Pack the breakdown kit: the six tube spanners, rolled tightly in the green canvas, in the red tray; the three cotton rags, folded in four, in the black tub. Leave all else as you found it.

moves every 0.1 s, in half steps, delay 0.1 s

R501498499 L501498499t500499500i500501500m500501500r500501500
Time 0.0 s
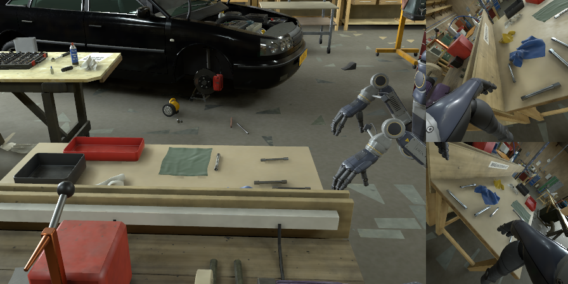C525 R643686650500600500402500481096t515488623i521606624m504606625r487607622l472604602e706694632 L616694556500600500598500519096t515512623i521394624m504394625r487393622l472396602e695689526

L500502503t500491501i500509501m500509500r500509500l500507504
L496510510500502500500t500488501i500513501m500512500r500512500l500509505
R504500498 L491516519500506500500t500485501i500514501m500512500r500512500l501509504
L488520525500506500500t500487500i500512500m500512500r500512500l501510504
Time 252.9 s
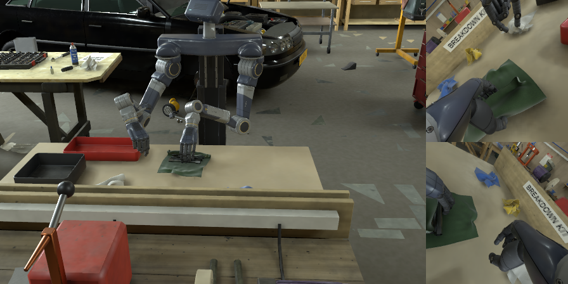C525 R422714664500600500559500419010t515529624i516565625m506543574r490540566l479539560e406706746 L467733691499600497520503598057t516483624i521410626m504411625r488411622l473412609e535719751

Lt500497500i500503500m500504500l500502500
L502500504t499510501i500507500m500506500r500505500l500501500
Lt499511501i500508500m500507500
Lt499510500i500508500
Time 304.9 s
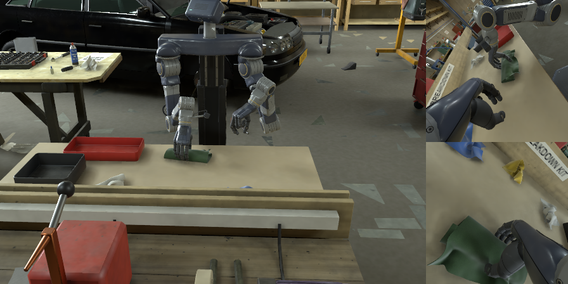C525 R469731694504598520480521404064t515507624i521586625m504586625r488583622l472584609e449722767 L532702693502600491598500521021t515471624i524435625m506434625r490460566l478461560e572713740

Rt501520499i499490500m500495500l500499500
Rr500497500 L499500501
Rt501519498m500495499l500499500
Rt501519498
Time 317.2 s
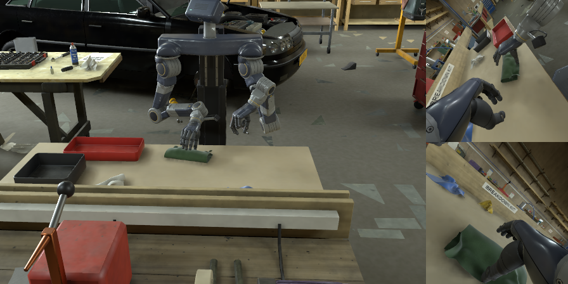C525 R474728700487587452478450416094t515492624i521601625m503601625r487601622l473597606e424718792 L532703693502600491598500521021t515471624i524435625m506434625r490460566l478461560e572713740

R502500510
R500500508
R500500506
hold
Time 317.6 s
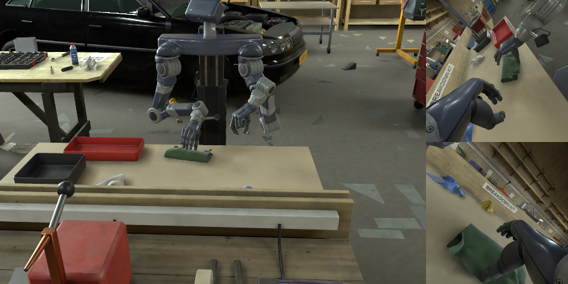C525 R474728702487587452478450416093t515493625i521601625m503601625r487601622l473597606e424718793 L532703693502600491598500521021t515471624i524435625m506434625r490460566l478461560e572713740

R500500503500500500500
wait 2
Rt500499499
R500496500
R500486500
R496474502500500500500t500499500
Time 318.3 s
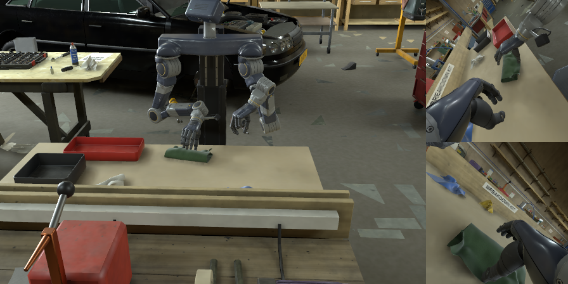C525 R475727702487587452478450416094t515492624i521601625m503601625r487601622l473597606e424718792 L532703693502600491598500521021t515471624i524435625m506434625r490460566l478461560e572713740

R490466502503498500500
R482464502507492501500
R473466502514488502500
R466470501519484504500t500501500
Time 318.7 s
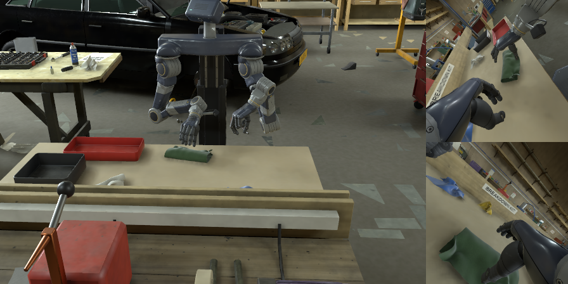C525 R472720702489589455482454413094t515492624i521601625m504601625r487601622l473597606e425718793 L532703693502600491598500521021t515471624i524435625m506434625r490460566l478461560e572713740

R465472500519482504500
R465472500519482504500
R466474501519484504500
R469476501516486504500
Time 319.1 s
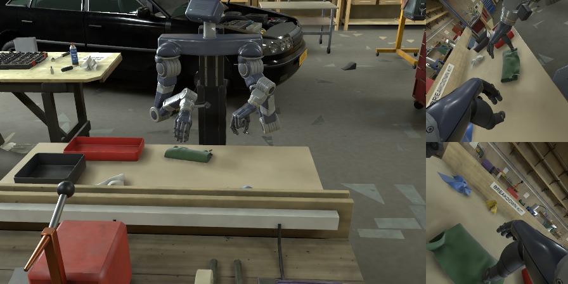C525 R464714702492594468495467406093t515493624i521601625m504601625r487601622l473597606e429719794 L532703693502600491598500521021t515471624i524435625m506434625r490460566l478461560e572713740

R479482502511488502500
R487490502506492503500
R493496502
R499498501500500500500
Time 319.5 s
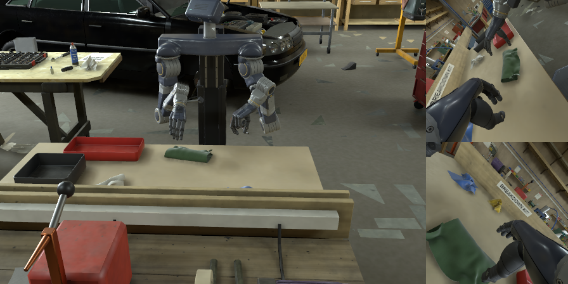C525 R460712702492596474503474403093t515493624i521601625m504601625r487601622l473597606e433720792 L532703693502600491598500521021t515471624i524435625m506434625r490460566l478461560e572713740

hold
hold
B497500500
B487500500
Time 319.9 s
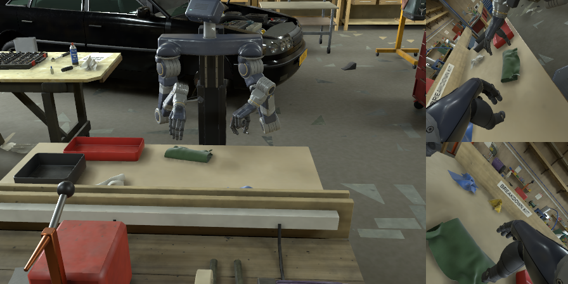C525 R460712702492596474503474403093t515493624i521601625m504601625r487601622l473597606e433720792 L532703693502600491598500521021t515471624i524435625m506434625r490460566l478461560e572713740

B472500500
B458500500
B451500499
B452500499
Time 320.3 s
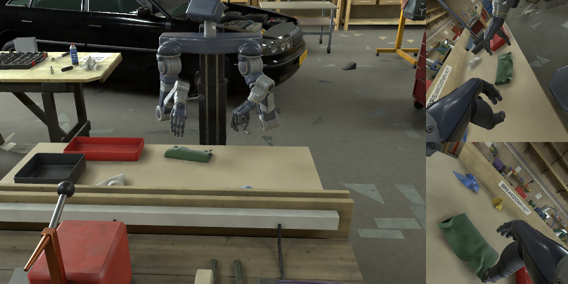C525 R461711719492596474502474403093t515493624i521601625m504601625r487601622l473597606e433720808 L533702710502600491598500520021t515471624i524435625m506434625r490460566l478461560e573713757

B462499500
B477499500
hold
hold
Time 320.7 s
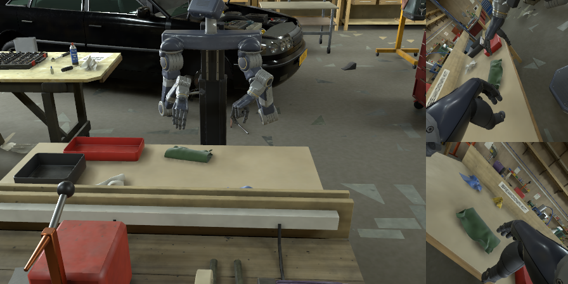C525 R462711731492596473502473404094t515493624i521601625m504601625r487601622l473597606e435720819 L533702722502600491598500520021t515471624i524435625m506434625r490460566l478461560e574713768

hold
hold
hold
hold
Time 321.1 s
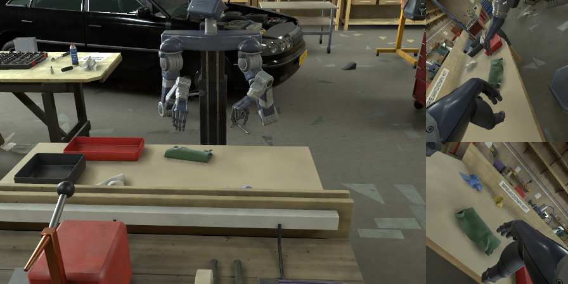C525 R462711730492596474502474403094t515493624i521601625m504601625r487601622l473597606e434720819 L533703720502600491598500520021t515471624i524435625m506434625r490460566l478461560e574713767

hold
hold
hold
hold
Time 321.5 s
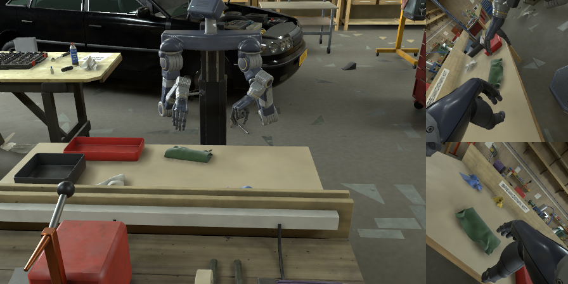C525 R462712730492596474502474403094t515493624i521601625m504601625r487601622l473597606e434720819 L533703720502600491598500520021t515471624i524435625m506434625r490460566l478461560e574713767

hold
Rt500499500i499501500m500489500r500496500
Rt500497500i497503500m501463489r500474497l501489503
Rt500496499i495503499m502448465r502444475l504458498
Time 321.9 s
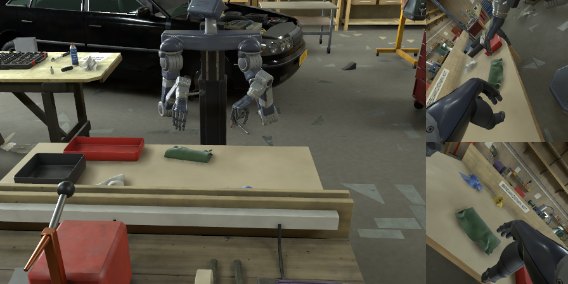C525 R462711730492596474502474403088t515491624i520603625m504585623r487592621l473594607e434720819 L533703720502600491598500520021t515471624i524435625m506434625r490460566l478461560e574713767

Rt500497499i495502499m502460457r502448454l507443473
Rm502482464r505470454l505459451
Rr502494473l503488460
Rm500498493r500499492l500501483
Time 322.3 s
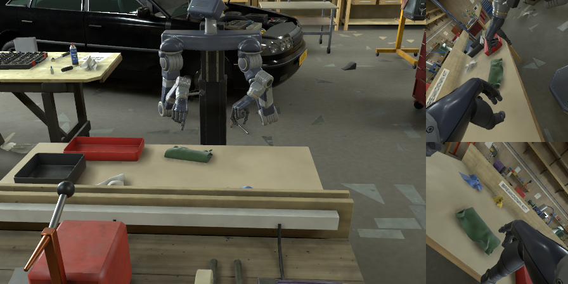C525 R462711730492596474502474403071t515488623i515605624m506544577r490540572l479538566e434720819 L533703720502600491598500520021t515471624i524435625m506434625r490460566l478461560e574713767

Rr500500494l501500495
Rl500500496
R497500500501496501500t500509501i500495501 L491500498500502500500
R492500500502488504500 L477504492500506500500e510492493
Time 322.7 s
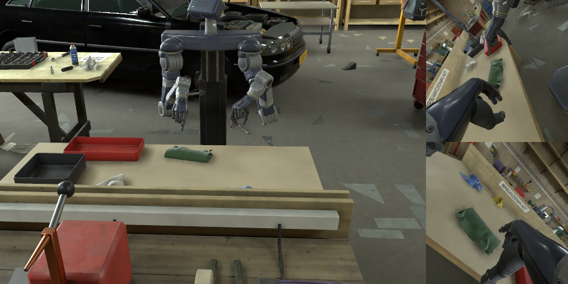C525 R462712730492596474504474403068t515490623i515604624m506543575r490540566l479539560e435720819 L532703720502600491598500520021t515471624i524435625m506434625r490460566l478461560e574713767

R487500499503480508500t500507501i500494501 L461508486500508500500e521486486
R484500499505476510500t500505501i500494501m500500499 L448510482497510500500e525480479
R483500498506472511500t500501500i500497500 L441512481497514500500e523476472
R480502498506470511500i500499500 L441512478499514501500e510478468
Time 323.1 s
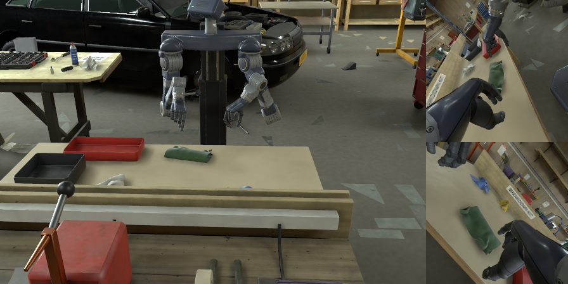C525 R458712729489597476522479405056t515499625i515596626m506543574r490540566l478539560e437720819 L522705716502600490599500512021t515471624i524435625m506434625r490460566l478461560e578709762

R480502498506470511500 L441512478499514501500e493484466
R481502496505470513500t500499500 L440512480499514501500e485486467
R481502496505470513500 L440512480499514501500
R482502499505470510500 L443514482499514501500
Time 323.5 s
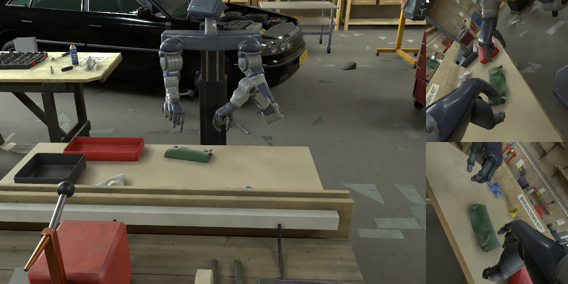C525 R454712728486596477545486412058t515497624i515596625m506543574r490540566l478539560e442722814 L509708711500600490600500501021t515471624i524435625m506434625r490460566l478461560e576705755

R482502499503470511500 L444516487497512500500
R482504499499470513500 L449518494497512500500
R483506501496472513500 L455520499496512502500
R483506504493474513500 L458522505496512502500
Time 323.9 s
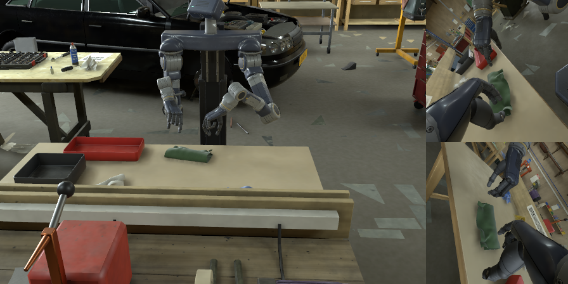C525 R450713727483595474565491424058t515497624i515596625m506543574r490540566l478539560e445722810 L497712708499599489600500491021t515471624i524435625m506434625r490460566l478461560e571704750

R485506505491472513500 L459524509496510502500
R483506504489472512500 L461526510496510502500e476510502
R482508502489472512500 L462528511496510502500e476510505
R482508502488472513500 L462528511497512500500
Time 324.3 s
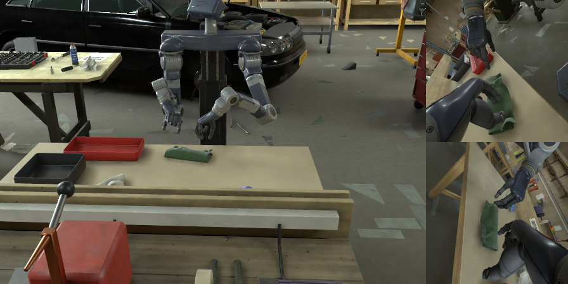C525 R446715727481591463580492440058t515497624i515596625m506543574r490540566l478539560e445722812 L488718710498599487599500483021t515471624i524435625m506434625r490460566l478461560e566705751

R483508504488472513500 L462528511497512500500
R483508504491472513500 L464528513496510502500
R485508502491474513500 L465526511496510502500
R486508503489476512500 L466524510496510502500
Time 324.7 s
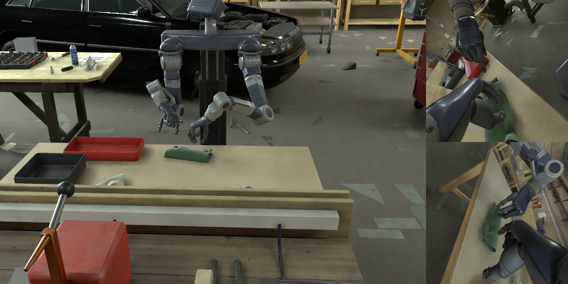C525 R442716727481585451591497459058t515497624i515596625m506543574r490540566l478539560e446722813 L480724712496599485597500475021t515471624i524435625m506434625r490460566l478461560e563706750

R489508503492480509500 L472518510497508500500
R492504503495484506500 L481514509499506501500
R494502503496492504500 L489508506
R499500501
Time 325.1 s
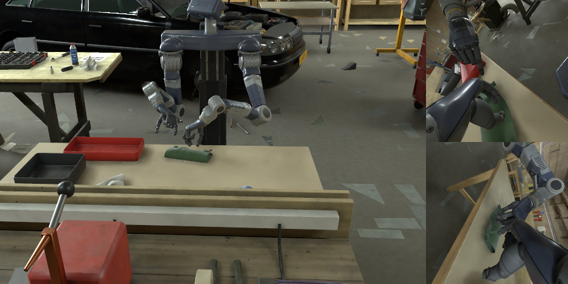C525 R440718727483582445595500470058t515497624i515596625m506543574r490540566l478539560e446722813 L475728713495599484596500470021t515471624i524435625m506434625r490460566l478461560e560706750

hold
hold
hold
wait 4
L500510497510500495500
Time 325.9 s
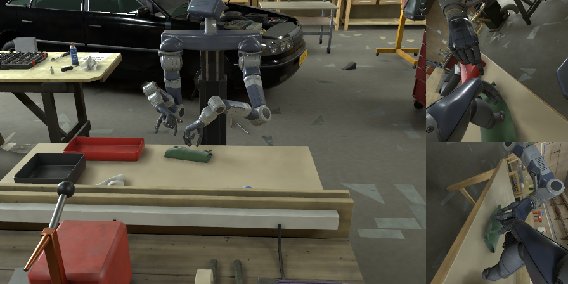C525 R440718727483582445595500470058t515497624i515596625m506543574r490540566l478539560e446722813 L475728713495598484596500471021t515471624i524435625m506434625r490460566l478461560e560706750

L500520494521500492500
R501500501 L498522496520502494500
L500522500511500497500
R503498503500498500500 L501512501
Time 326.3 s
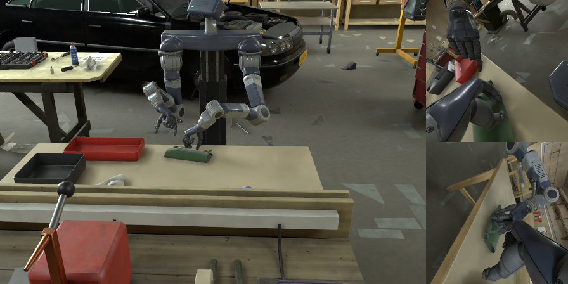C525 R440718727483582445595500470058t515497624i515596625m506543574r490540566l478539560e446722814 L475733713499600496595500470021t515471624i524435625m506434625r490460566l478461560e558704747

hold
L501500501500500500500
hold
hold
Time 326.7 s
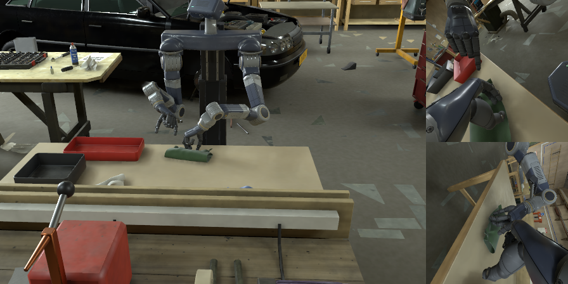C525 R441718727483582445596500471058t515497624i515596625m506543574r490540566l478539560e446722813 L475734713499600497596500470021t515471624i524435625m506434625r490460566l478461560e558704748

hold
L501500501
L501502501
L501504501
hold
L501502501
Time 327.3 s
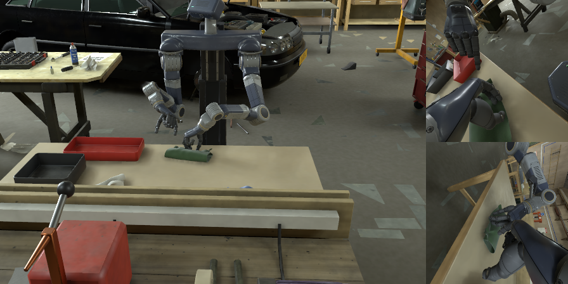C525 R441718727483582445596500471058t515497624i515596625m506543574r490540566l478539560e446722813 L475734713499600496596500470021t515471624i524435625m506434625r490460566l478461560e558705748

L501504501
hold
L501504501t500501500
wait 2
Lt500496500i500504500m500505500
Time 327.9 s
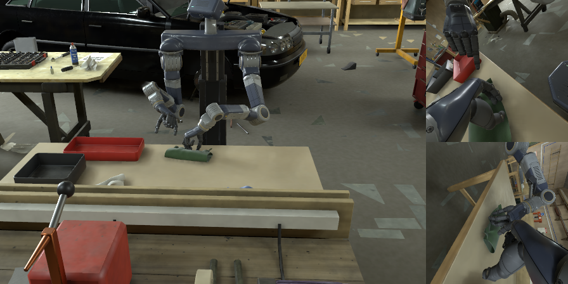C525 R441718727483582445596500471058t515497624i515596625m506543574r490540566l478539560e446722813 L475734713499600496596500471021t515471624i524435625m506435625r490460566l478461560e558705748

hold
L501502501t500496500i500505500m500505500
Lt500496500i500505500m500505500
L500502503t500496500i500505500m500505500
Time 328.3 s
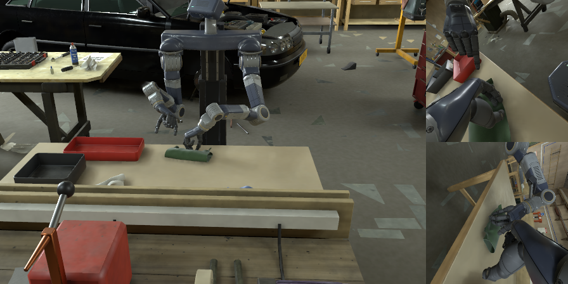C525 R441718727483582445596500471058t515497624i515596625m506543574r490540566l478539560e446722813 L475734713499600496596500471012t515467624i524440625m506440625r490460566l478461560e558705748

Lt500496500i500505500m500505500
Lt500495500i500505500m500505500
Lt500495500i500505500m500505500
Lt500495500i500505500m500505500
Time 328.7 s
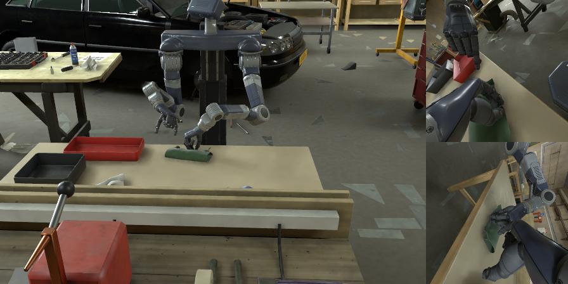C525 R441718727483582445596500471058t515497624i515596625m506543574r490540566l478539560e446722813 L475734713499600496596500471001t515463625i524447626m506446626r490460566l478461560e558705748

Lt500494500i500505500m500505500
Lt501493500i499506499m500506500
Lt501493498i499504498m500503498
L501504501t502481493i497509496m499509495r500500498l501499498
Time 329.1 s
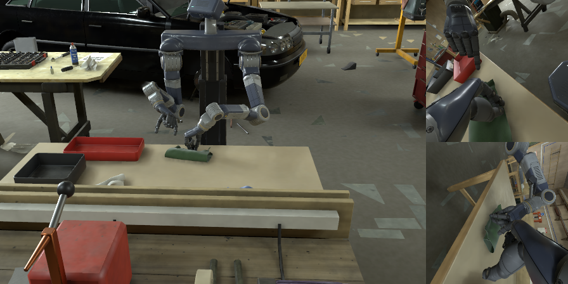C525 R441718727483582445596500471058t515497624i515596625m506543574r490540566l478539560e446722813 L475734713499600496596500471000t514462626i525449626m507448627r490460566l478461560e558705748

L501502501t503471487i495514494m498514492r500500497
Lt504467485i494516493m498517491l501500497
Li495516493r500500497l501500498
L502502504r500500497l500500498
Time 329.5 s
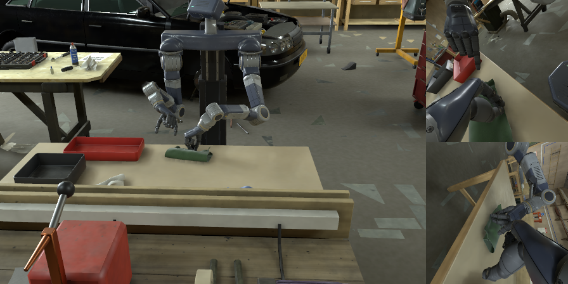C525 R441718727483582445596500471058t515497624i515596625m506543574r490540566l478539560e446722813 L475734713499600496596500471000t514461625i526453625m506448626r490460563l479461556e558705748

Li493512495l500500498
Li495514494r500500497l500500498
L501502501i494513494l500499498
Li494510495r500499497l500499498
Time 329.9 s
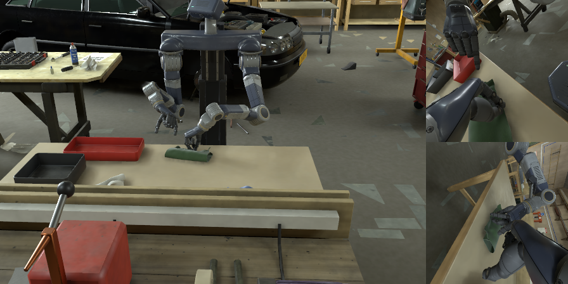C525 R441718727483582445596500471058t515497624i515596625m506543574r490540566l478539560e446722813 L475734713499600496596500470000t513461625i525454624m506448626r490460559l479460554e558705748

Li495511495l500499498
Lr500499498l500499498
Lr500499498
Li498512495l500499499
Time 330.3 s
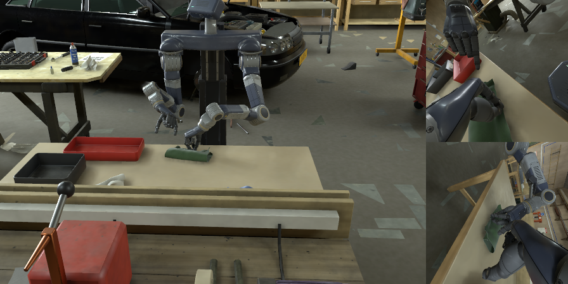C525 R441717727483582445596500471058t515497624i515596625m506543574r490540566l478539560e446722813 L475734713499600496596500470000t507459624i519458622m506446627r490458557l478459551e558705748

Lt511469486r499499499
Lr499499499
Li499504498
Lr500499500
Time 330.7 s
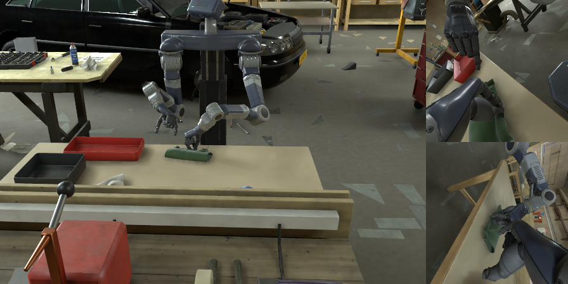C525 R441718727483582445596500471058t515497624i515596625m506543574r490540566l478539560e446722813 L475734713499600496596500470000t511452622i521460622m506449626r489457556l478458551e558705748

Lt507477488
Li499507497
hold
R499500501 Lt507478489
Li498506497
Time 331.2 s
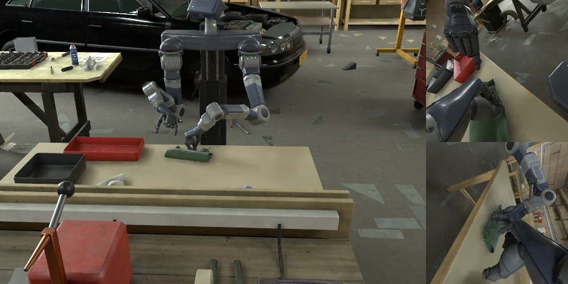C525 R441718727483582445596500471058t515497624i515596625m506543574r490540566l478539560e446722813 L475734713499600496596500471000t512452622i522460622m506448627r490457556l478458551e558705748

L500500503i498505497
L500498503
L500494500i499507496
L500492500
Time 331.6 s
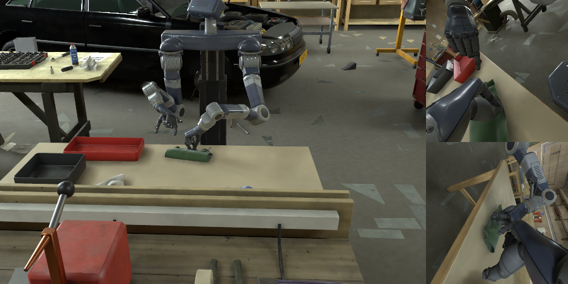C525 R440718727483582445596500471058t515497624i515596625m506543574r490540566l478539560e446722813 L475733713499600496596500470000t510452622i519459622m506447628r490457556l478458551e558704747

L499490501
L500490503
L501492501t507478489i498506497m499518489
L501494501
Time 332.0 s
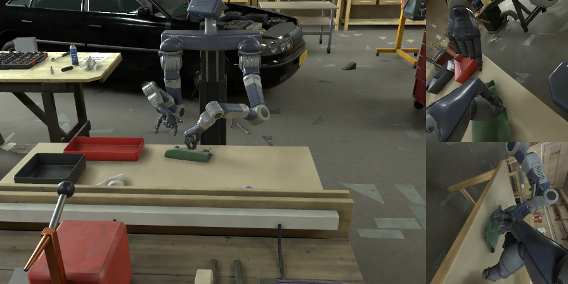C525 R440718727483582445596500471058t515497624i515596625m506543574r490540566l478539560e446722813 L475732713499600496596500470000t511451622i521460622m506447628r490457556l478458551e558704747

Li498505497
Lt504501501i502492503m500505496r500500501l501501501
Lr500501504l501502503
Lt504499500m500507496r500502505l501502504
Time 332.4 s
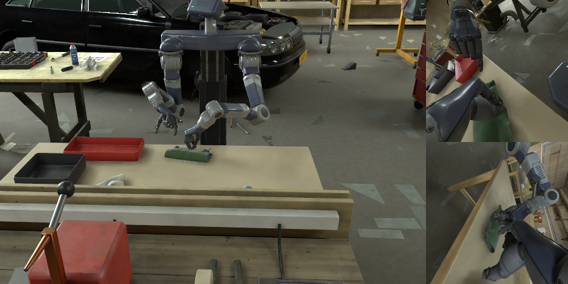C525 R440718727483582445596500471058t515497624i515596625m506543574r490540566l478539560e446722813 L475731713499600496596500470000t512451622i522456623m506445628r490457557l478459552e558704747

Lt504490496i499500499m500512493r500500501l500500501
Lt503496498i500499500m499509495r500499497l500499498
Lt503503501i502495502m499506497r500499497
Lt503504501
